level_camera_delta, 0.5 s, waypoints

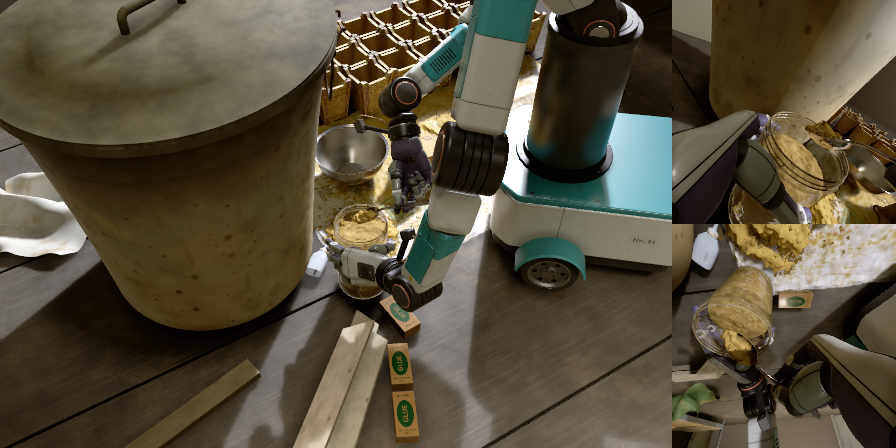R 82 963 959, -19 8 -98, 41 91 -1, 0, tips 16 41 121, 24 54 121, 7 55 123, -8 29 64, -17 31 56. L 3 1070 961, 5 44 90, 100 -6 -2, 93, tips 11 11 120, 22 -113 114, 3 -106 122, -13 -105 119, -28 -97 101. Camera 1204, -3 72 69, 100 4 0

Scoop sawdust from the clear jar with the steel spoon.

R481493501484510465500t501512495i498493498m499496498r500500499l501500501 L500500500500500500499t500496500i500499500m501508502r500501500l500500500
